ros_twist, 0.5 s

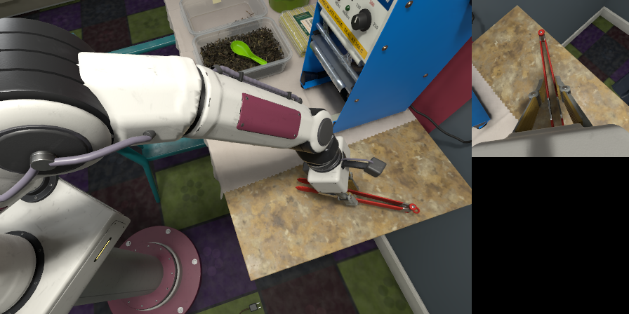R 582 492 47, 53 12 -84, 22 -97 0, 23. Camera 464 226 638, -26 35 -90, 88 46 -8

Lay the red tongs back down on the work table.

twist: {linear: {x: 0.000, y: 0.000, z: -0.025}, angular: {x: 0.00, y: 0.01, z: 0.01}}
gripper: {position: 0.023}
